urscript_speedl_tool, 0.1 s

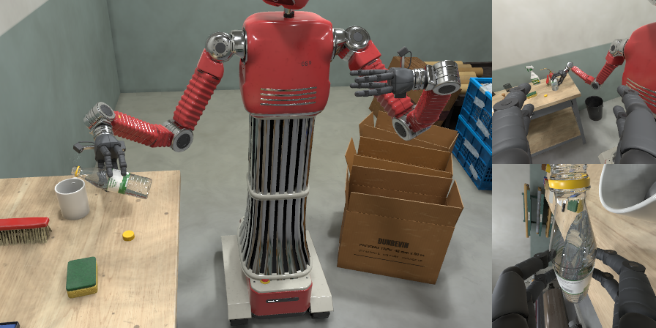R -359 682 1008, 36 41 -84, -34 89 29, 51, tips 18 -34 146, 18 33 146, -18 33 146, -18 -35 146. L 320 447 1163, -99 12 11, 14 22 97, 126, tips 18 74 147, 18 -74 147, -18 -74 147, -18 74 147. Camera 790, 1 53 85, 100 -1 0

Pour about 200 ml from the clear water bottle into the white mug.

speedl(in_tool([0.002, -0.022, 0.025, 0.00, -0.01, 0.67]), a=5) # right
rq_move(182) # right
set_thumb([0.000, 0.017, -0.004]) # right
set_index([0.000, -0.018, -0.002]) # right
set_middle([0.000, -0.020, -0.002]) # right
set_ring([0.000, 0.020, -0.007]) # right
speedl(in_tool([0.000, 0.000, 0.000, 0.00, 0.00, 0.00]), a=5) # left
rq_move(0) # left
set_thumb([0.000, 0.000, 0.000]) # left
set_index([0.000, 0.000, 0.000]) # left
set_middle([0.000, 0.000, 0.000]) # left
set_ring([0.000, 0.000, 0.000]) # left
